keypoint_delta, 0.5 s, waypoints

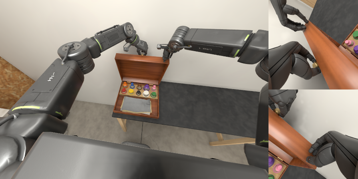R 195 365 492, 0 100 0, 15 0 99, 10, tips 12 28 105, 17 50 105, 3 51 105, -11 52 102, -23 53 92. L 58 383 567, 6 93 37, -99 0 15, 7, tips 13 -25 104, 13 -52 106, 5 -37 54, -8 -35 48, -18 -34 43. Base. Head 8 55. Camera 1574, 0 82 57, 100 0 0

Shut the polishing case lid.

R510471497496500472504500525t500488500i501515500m500513500r500512500l500513500 L499501500507500499493500501t503471486i507533482m500500500r500500499l500500500 B500500500
